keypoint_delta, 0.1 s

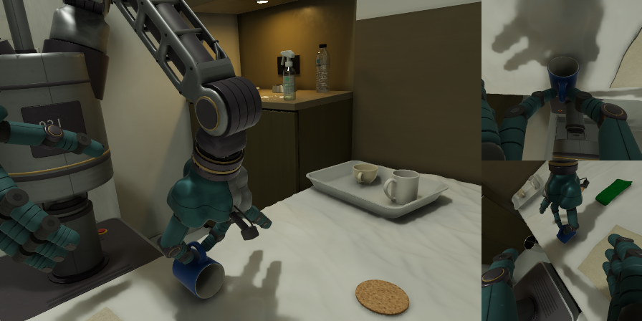R -305 194 530, 66 66 34, 6 42 -91, 202, tips 0 -119 232, 37 116 235, 0 116 235, -37 116 235. L -116 370 615, -27 88 38, -76 5 -65, 23, tips 0 28 232, 37 -164 207, 0 -24 235, -37 -164 207. Camera 952, -2 29 96, 100 7 0

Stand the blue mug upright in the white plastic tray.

R500500500500500500500500500t500500500i500500500m500500500r500500500 L500501500506499506493500495t500495500i500500500m500506500r500500500
